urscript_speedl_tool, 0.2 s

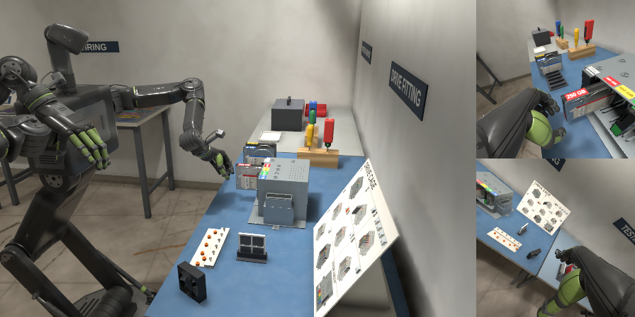R -363 297 766, 0 100 0, 98 0 -21, 96, tips 15 -12 123, 21 106 124, 4 106 125, -13 107 122, -28 104 102. L -50 558 1258, 44 89 -10, -22 1 -98, 32, tips 15 -23 124, 21 -70 125, 4 -71 125, -13 -71 122, -28 -73 110. Base. Camera 676, -1 37 93, 100 3 0

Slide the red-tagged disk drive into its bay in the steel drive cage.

speedl(in_tool([0.000, 0.000, 0.000, 0.00, 0.00, 0.00]), a=5) # right
rq_move(0) # right
set_thumb([0.000, 0.000, 0.000]) # right
set_index([0.000, 0.000, 0.000]) # right
set_middle([0.000, 0.000, 0.000]) # right
set_ring([0.000, 0.000, 0.000]) # right
set_little([0.000, 0.000, 0.000]) # right
speedl(in_tool([0.083, 0.010, 0.054, 0.00, 0.00, 0.00]), a=5) # left
rq_move(169) # left
set_thumb([0.000, 0.000, 0.000]) # left
set_index([0.000, 0.000, 0.000]) # left
set_middle([0.000, 0.000, 0.000]) # left
set_ring([0.000, 0.000, 0.000]) # left
set_little([0.000, 0.000, 0.000]) # left
set_base([0.000, 0.000, 0.00])
